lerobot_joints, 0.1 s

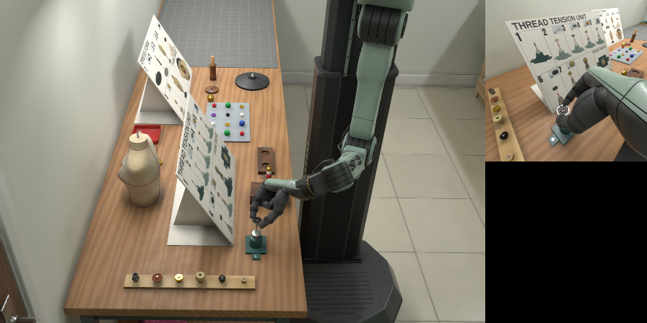R joints 24 -3 120 -53 -104 118, 363 -336 109, 31 -53 -79, -86 -51 0, 12, tips 20 33 148, 21 76 150, 8 54 77, -13 51 69. Torso joints 649. Base. Camera 1485 -431 1163, -79 3 -61, 3 100 2
{"j1.pos": 24.1, "j2.pos": -2.7, "j3.pos": 120.0, "j4.pos": -53.2, "j5.pos": -104.2, "j6.pos": 118.4, "grip.pos": 11, "thumb_x.pos": 19.6, "thumb_y.pos": 33.3, "thumb_z.pos": 148.4, "index_x.pos": 20.7, "index_y.pos": 76.1, "index_z.pos": 150.3, "middle_x.pos": 8.1, "middle_y.pos": 53.6, "middle_z.pos": 77.4, "ring_x.pos": -13.5, "ring_y.pos": 51.0, "ring_z.pos": 69.2, "t1.pos": 648.7, "forward.pos": 0.0, "left.pos": 0.0, "turn_left.pos": 0.0}

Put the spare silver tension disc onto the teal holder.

{"j1.pos": 24.1, "j2.pos": -2.7, "j3.pos": 120.0, "j4.pos": -53.1, "j5.pos": -104.3, "j6.pos": 118.3, "grip.pos": 0, "thumb_x.pos": 19.7, "thumb_y.pos": 37.5, "thumb_z.pos": 147.4, "index_x.pos": 21.1, "index_y.pos": 72.6, "index_z.pos": 149.3, "middle_x.pos": 8.1, "middle_y.pos": 52.6, "middle_z.pos": 81.4, "ring_x.pos": -13.5, "ring_y.pos": 50.0, "ring_z.pos": 72.2, "t1.pos": 648.7, "forward.pos": -0.1, "left.pos": 0.0, "turn_left.pos": 0.0}
